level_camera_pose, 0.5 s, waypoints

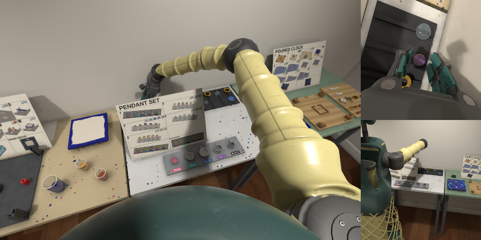R -218 759 766, -43 90 -9, -29 -4 96, 44. Base. Head -16 51. Camera 1634, 0 78 63, 100 0 0
R446690441457590491471496596044 B500500500 E500500

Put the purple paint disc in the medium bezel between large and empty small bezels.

R444694441457590491471496596044
